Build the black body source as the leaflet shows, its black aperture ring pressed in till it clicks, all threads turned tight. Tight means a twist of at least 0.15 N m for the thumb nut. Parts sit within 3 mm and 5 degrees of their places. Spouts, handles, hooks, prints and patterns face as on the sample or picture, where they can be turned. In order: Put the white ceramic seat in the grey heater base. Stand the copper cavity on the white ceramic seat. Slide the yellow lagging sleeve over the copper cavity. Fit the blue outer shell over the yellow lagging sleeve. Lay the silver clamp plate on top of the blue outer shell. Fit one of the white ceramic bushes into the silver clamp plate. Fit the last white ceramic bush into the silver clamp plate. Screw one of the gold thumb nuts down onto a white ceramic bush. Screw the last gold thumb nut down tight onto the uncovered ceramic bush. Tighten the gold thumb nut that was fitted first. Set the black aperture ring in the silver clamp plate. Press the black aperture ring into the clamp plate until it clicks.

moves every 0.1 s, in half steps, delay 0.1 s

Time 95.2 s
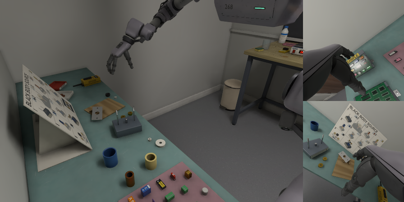C530 R458585482500600500418500443096t515488623i526605624m505606625r484606622l460602603e524523563 L540578281500600500582500557096t515512623i526395624m505394625r484394622l460398603e613557349

hold
R500494500e500494500 L500494500
R500482500e500482500 L500482500e500482500
R500466500e498462501 L500466500e500466500
R500452500e485426505 L500452500e499456498
R500446500e468394508 L500446500e498454496
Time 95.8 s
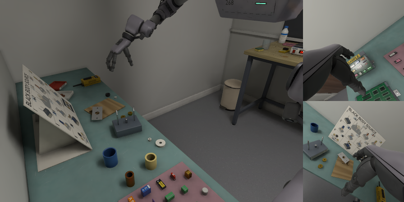C530 R458578482500600500418500443096t515488623i526605624m505606625r484606622l460602603e523514564 L540571281500600500582500557096t515512623i526395624m505394625r484394622l460398603e613551348

R500450500e473404504 L498450501e498456496
R500456500e494444501 L500456500e500458500
R501460502e504466500 L500460500e500458500
R501468502e529512495 L500468500e502460504
R500478500e535534490 L500480500e502470504
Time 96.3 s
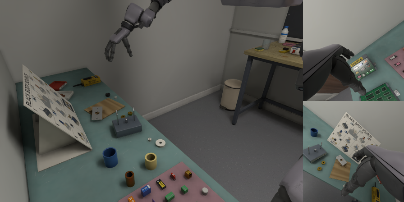C530 R458567482500600500418500443096t515488623i526605624m505606625r484606622l460602603e520499564 L540560281500600500582500557096t515512623i526395624m505394625r484394622l460398603e613542348

hold
hold
R498500501
hold
hold
B500498497
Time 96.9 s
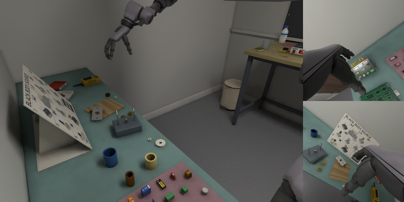C530 R458566482500600500418500443096t515488623i526605624m505606625r484606622l460602603e524504563 L540559281500600500582500557096t515512623i526395624m505394625r484394622l460398603e613538349

B502494489
B503488478
L496500502 B504482467
B505476457
B507471448
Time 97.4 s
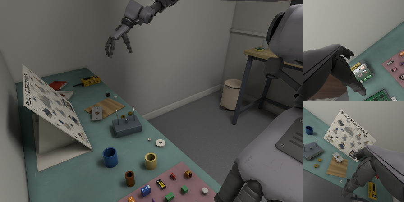C530 R456566497500600500414500449096t515488623i526605624m505606625r484606622l460602603e529504575 L523559290500600500586500551096t515512623i526395624m505394625r484394622l460398603e598538353

B508466439
B508462433
B508459427
B508456422
B508455420
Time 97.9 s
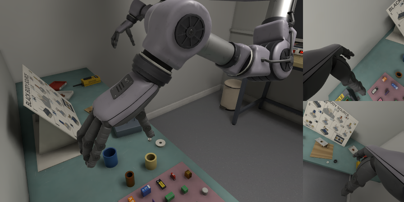C530 R456565539500600500405500468096t515488623i526605624m505606625r484606622l460602603e543504598 L478559323500600500595500531096t515512623i526395624m505394625r484394622l460398603e567538367

B508454419
B509454418
B509456421
B508459427
B507461430
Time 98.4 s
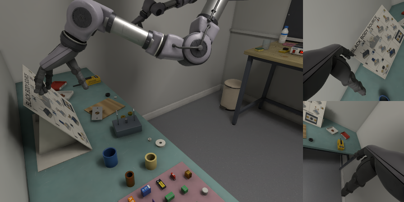C530 R472565596500600500400500498096t515488623i526605624m505606625r484606622l460602603e572504627 L429559383500600500600500502096t515512623i526395624m505394625r484394622l460398603e527538399

B507465437
B506469444
B506474453
B505480463
B504485473
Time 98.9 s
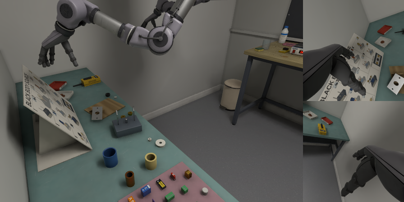C530 R496565636500600500402500521096t515488623i526605624m505606625r484606622l460602603e602504643 L405559439500600500598500479096t515512623i526395624m505394625r484394622l460398603e503538434

B502492485
hold
hold
hold
hold
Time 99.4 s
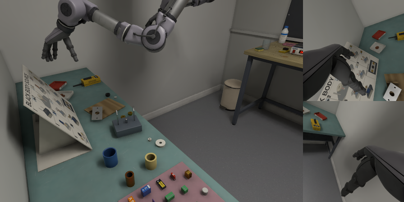C530 R501566642500600500403500525096t515488623i526605624m505606625r484606622l460602603e606504645 L402559449500600500597500475096t515512623i526395624m505394625r484394622l460398603e501538438

hold
hold
Lr501516501l501505502
Lr504544492l506528506
Lr505561465l512556490
Lr503546448l511556461
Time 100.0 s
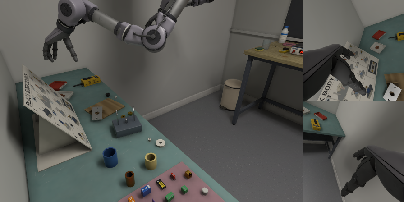C530 R501565642500600500403500525096t515488623i526605624m505606625r484606622l460602603e606504645 L402559449500600500597500475096t515512623i526395624m505394625r487428618l465418609e501538438

Lr501519459l505530454
Ll501506472
Lr500499493l500499489
L502500499t500499500i500501500m500501500l500500495
L513506494500496500500t500496501i500504501m500504500l500500497
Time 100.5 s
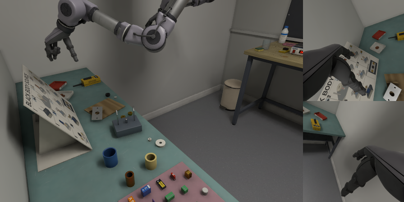C530 R501565642500600500403500525096t515488623i526605624m505606625r484606622l460602603e606504645 L402559449500600500597500475096t515512623i526395624m505394625r489460568l473462562e501538438

L529514486500492500500t500493501i499507501m500508500r500500499
L551530476500488500500t500491501i499509501m500510500
L570544465500482500500t500490500i499510500m500511500
L582552459500478500500t500489500i499510500m500511500
L587554459500478500500t500489500i499510500m500511500
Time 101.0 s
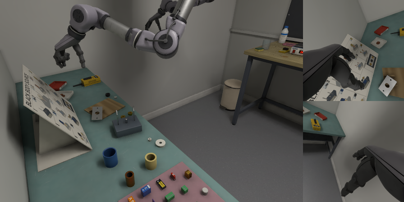C530 R501565642500600500403500525096t515488623i526605624m505606625r484606622l460602603e606504645 L416567442500600500599500488074t515498624i524409626m505409625r489460566l473462560e517542426

L587554459500478500500t500494500i500504500m500505500
L587554459502478499500t500494500i500503500m500505500
L586554458502476499500t500498500i500499500m500501500
L586554458500476500500t500490500i500504500m500505500r500500498l500500499
L585552460500478500500t500499500i500501500m500501500r500501500l500500499
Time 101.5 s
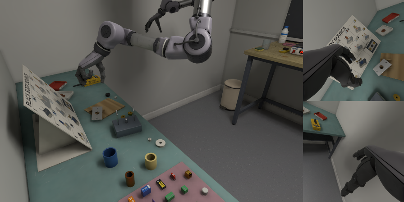C530 R501565642500600500403500525096t515488623i526605624m505606625r484606622l460602603e606504645 L439581430499600500600501509057t515488624i524415626m505417625r489460566l473462559e543539410

L589554458499478498500t500497500m500502500r500501500
L584554458499478498500t500503500i500501500m500499500r500500501l500500501
L586556458500476500500l500500501
L588556457500476500500
L586554458500478500500
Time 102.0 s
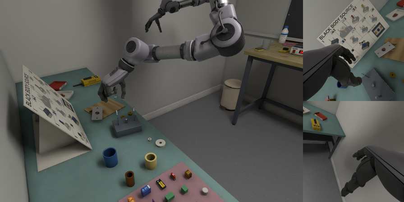C530 R501565642500600500403500525096t515488623i526605624m505606625r484606622l460602603e606504645 L460594420500600500596500528056t515488624i524417626m505417625r489460566l473462560e559531402

L585554460502478499500
L589556458502476499500
L587554459500476500500
L586554458500478500500
L584552458500478500500
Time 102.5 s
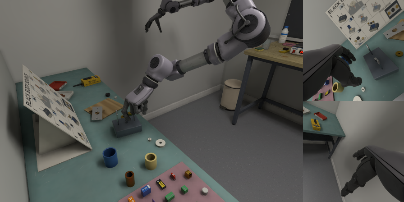C530 R501565642500600500403500525096t515488623i526605624m505606625r484606622l460602603e606504645 L483609409500600500588500548056t515488624i524417626m505417625r489460566l473462560e575524401

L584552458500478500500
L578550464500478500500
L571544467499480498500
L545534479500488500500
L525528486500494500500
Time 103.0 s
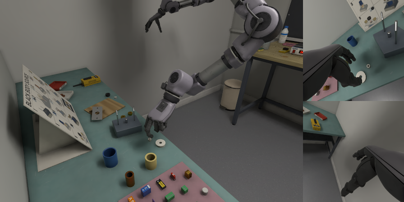C530 R501565642500600500403500525096t515488623i526605624m505606625r484606622l460602603e606504645 L504621399500600500577500563056t515488624i524417626m505417625r489460566l473462560e585522405

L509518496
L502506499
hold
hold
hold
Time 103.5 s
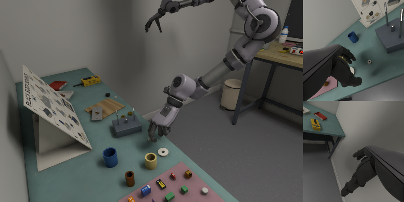C530 R501565642500600500403500525096t515488623i526605624m505606625r484606622l460602603e606504645 L506625398500600500576500565056t515488624i524417626m505417625r489460566l473462560e586524407

hold
hold
L501498497500494500500
L501496493500486500500
L503496488500478500500
L503498483500472500500
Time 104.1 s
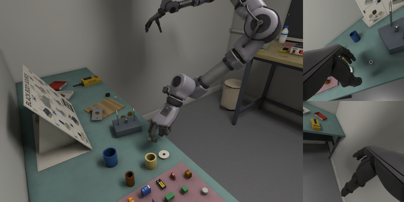C530 R501565642500600500403500525096t515488623i526605624m505606625r484606622l460602603e606504645 L506624396500600500570500571056t515488624i524417626m505417625r489460566l473462560e586524407

L504498480500466500500
L504498480500464500500
L503498479500464500500
L503498479499464498500
L503498479499464498500
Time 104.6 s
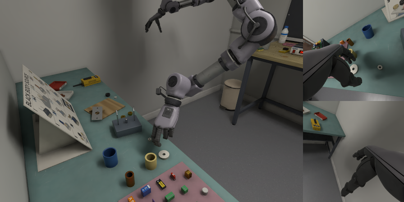C530 R501565642500600500403500525096t515488623i526605624m505606625r484606622l460602603e606504645 L507624391500600501547499588056t515488624i524417626m505417625r489460566l473462560e584526407

L504498480500464500500
L506498480498466501500
L503496479497466499500
L503498479499464498500
L504498480500466500500
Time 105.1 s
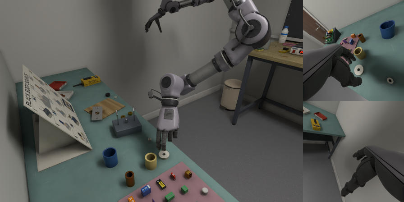C530 R501565642500600500403500525096t515488623i526605624m505606625r484606622l460602603e606504645 L508623385500600500512500599056t515488624i524417626m505417625r489460566l473462560e579528406

L505498482500470500500
L504500485499474498500
L501506488500482500500
L500512496500490500500
L502510499
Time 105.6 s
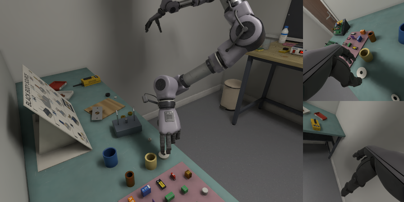C530 R501565642500600500403500525096t515488623i526605624m505606625r484606622l460602603e606504645 L509624382500600500492500600056t515488624i524417626m505417625r489460566l473462560e575530406

hold
hold
L499500498
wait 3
L500516500
L500534500
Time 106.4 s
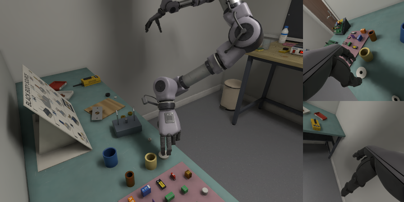C530 R501565642500600500403500525096t515488623i526605624m505606625r484606622l460602603e606504645 L509624382500600500492500600056t515488624i524417626m505417625r489460566l473462560e575531407

L501544502
L501542502
L500534500
L500524500
L500512500
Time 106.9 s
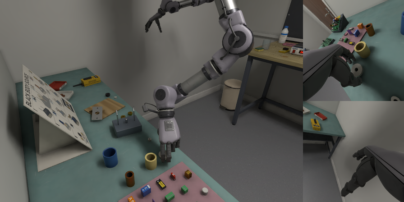C530 R501565642500600500403500525096t515488623i526605624m505606625r484606622l460602603e606504645 L509634382500600500492500600056t515488624i524417626m505417625r489460566l473462560e573537414

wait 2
Lt500498500i500501500m500502500
Lt500495500i500504500m500505500
hold
Li500505500m500505500
Lt500495500i500505500m500505500
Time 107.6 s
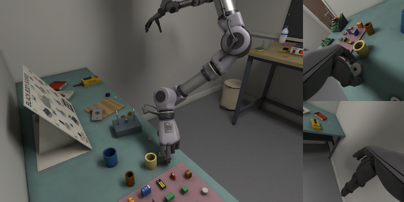C530 R501566642500600500403500525096t515488623i526605624m505606625r484606622l460602603e606504645 L509635382500600500492500600052t515487624i524419626m505421625r489460566l473462560e572538415

Li500505500m500505500
Lt500495500i499505500m500505500
Li499506500m500505500
Lt500495500i499506500m500505500
Lt500495500i499507499m500505500
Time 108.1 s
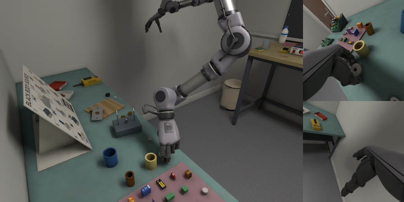C530 R501566642500600500403500525096t515488623i526605624m505606625r484606622l460602603e606504645 L508635382500600500492500600043t515484625i523423626m505429625r489460566l473462560e572538415

Lt501500500i499507500m500499500
Li499506500
Lt500498500i500501500m500501500
Lt500492499i500502499m500505499r500500499l500500499
Lt500486498i500505499m500507498r500500497l500500497
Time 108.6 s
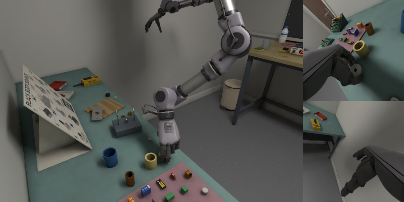C530 R501565642500600500403500525096t515488623i526605624m505606625r484606622l460602603e606504645 L508635382500600500492500600038t515484625i523430626m505430626r489460566l473462560e572538415

Lt501482497i499507498m500508497
L502502499t501483497m500507498r500500497l500500497
L502486499i499507498m500508498r500500497l500500498
L501464502r500500497l500500498
L492444506500502500500r500500497l500500498
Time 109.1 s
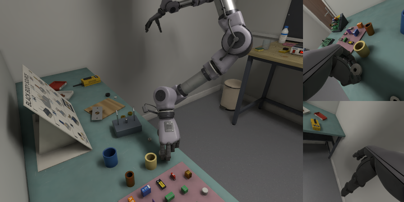C530 R501565642500600500403500525096t515488623i526605624m505606625r484606622l460602603e606504645 L509632382500600500492500600036t515482624i522431625m505431626r489460561l473462555e573536413

L482434517500504500500
L463438535500508500500r500499497l500499498
L448446553500512500500
L436454565502514499500
L434458566502514499500r500499499l500499498
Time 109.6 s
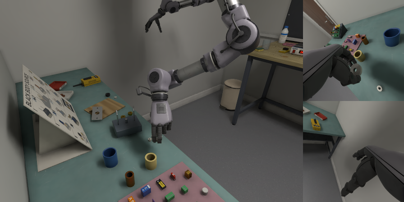C530 R501565642500600500403500525096t515488623i526605624m505606625r484606622l460602603e606504645 L498617393500600500500500600036t515482624i522431625m505431626r488459557l473461553e573534410

L431458565500514500500
L434460566500514500500
L434460566500516500500r500499499l500499499
L432460567500516500500
L432460567500514500500
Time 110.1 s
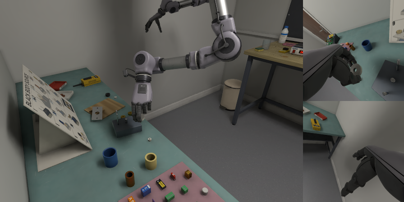C530 R501565642500600500403500525096t515488623i526605624m505606625r484606622l460602603e606504645 L480605411500600500514500599036t515482624i522431625m505431626r488457556l472460550e564545423

L436462565500514500500
L444476555500512500500
L456492543500510500500
L474510525
L492522511t501488498i500505499m500507497
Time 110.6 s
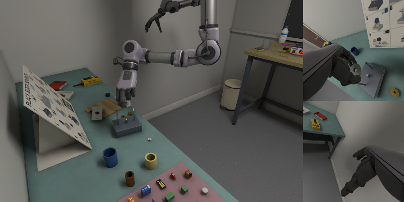C530 R501565642500600500403500525096t515488623i526605624m505606625r484606622l460602603e606504645 L467601424500600500523500597036t515482624i522431625m505431626r488457556l472460550e555553438

L500518500
L500506500m500506498
hold
hold
hold
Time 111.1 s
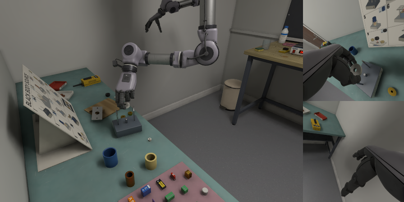C530 R501565642500600500403500525096t515488623i526605624m505606625r484606622l460602603e606504645 L467603424500600500523500597036t515482624i522431625m505431625r488457556l472460550e555553439

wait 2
L500516500
L499534498
L498546501
L497546499
L497548499
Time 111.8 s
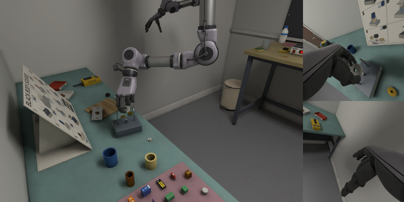C530 R501565642500600500403500525096t515488623i526605624m505606625r484606622l460602603e606504645 L467610424500600500523500597036t515482624i522431625m505431625r488457556l472460550e554554441

L499544498t502486498m500507498
L500536500
L500524500t502485498i500506499m500508498
L500516500
L500510500t501485498
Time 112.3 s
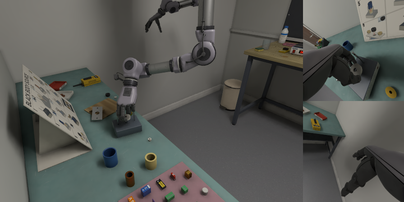C530 R501565642500600500403500525096t515488623i526605624m505606625r484606622l460602603e606504645 L467620424500600500523500597036t515482624i522431625m505431626r488457556l472460550e553555443

Lm500508497
hold
hold
L498510501
L500520500
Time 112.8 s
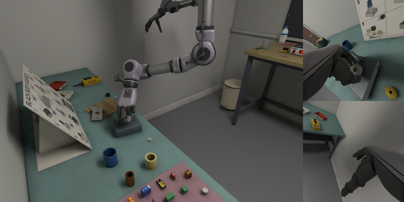C530 R501565642500600500403500525096t515488623i526605624m505606625r484606622l460602603e606504645 L467621424500600500523500597036t515482625i522431625m505431625r488457556l472460550e553555444

L500522500
L500518500
hold
hold
hold
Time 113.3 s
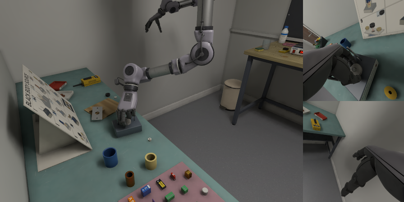C530 R501565642500600500403500525096t515488623i526605624m505606625r484606622l460602603e606504645 L467625424500600500523500597036t515482625i522431625m505431625r488457556l472460550e552555445

Lt500493499i500503499m500504499
Lt499500500i500501500m500501500
Lt500501500i500499500m500499500
hold
Lt501500500i500499500m500499500
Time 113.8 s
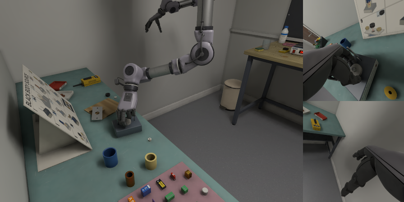C530 R501565642500600500403500525096t515488623i526605624m505606625r484606622l460602603e606504645 L467625424500600500523500597039t514484625i523429625m505429626r488457556l472460550e552555445

Lt500501500i500499500m500499500
Lt500505500i500495500m500495500
Li501492500m500492500r500502505l500501504
L500502500t500502500r500501505
Lt500499500r500501505l500501504
Lt500498500m500498500r500501505l500501505
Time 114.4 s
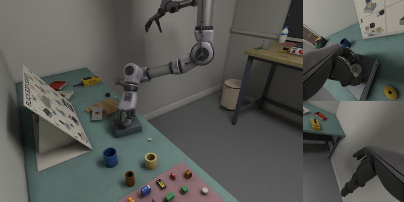C530 R501565642500600500403500525096t515488623i526605624m505606625r484606622l460602603e606504645 L467625424500600500523500597051t515488625i523421625m505422625r488459560l473461554e551555445

Lt501497500r500501505
L500498500l500501504
L500494500t501497499l500501502
L500494500t500499500
hold
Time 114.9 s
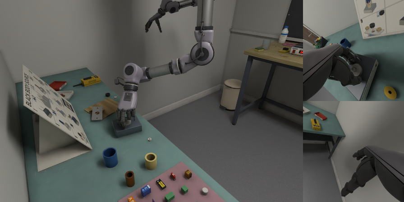C530 R501565642500600500403500525096t515488623i526605624m505606625r484606622l460602603e606504645 L467625424500600500523500597048t515484624i523421625m505421626r489460566l473462560e552555445

Lt500501500
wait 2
L500480500
L501462493
L504458467500502500500
L511464438
